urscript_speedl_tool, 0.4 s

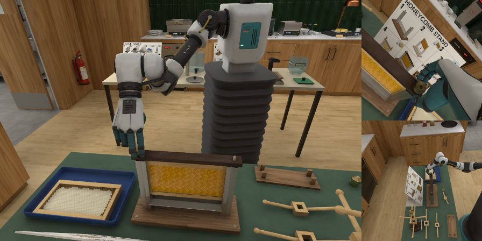R -120 349 455, -1 100 1, 8 1 -100, 34, tips 15 22 124, 24 72 125, 6 71 125, -10 40 66, -22 39 59. Base. Camera 599, -1 50 87, 100 2 0

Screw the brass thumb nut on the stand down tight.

speedl(in_tool([-0.001, 0.001, -0.001, 0.00, 0.00, -1.55]), a=5)
rq_move(206)
set_thumb([0.001, 0.028, -0.006])
set_index([-0.003, -0.012, -0.002])
set_middle([-0.001, -0.012, -0.004])
set_ring([0.000, 0.000, -0.005])
set_little([0.001, 0.000, -0.003])
set_base([0.000, 0.000, 0.000])
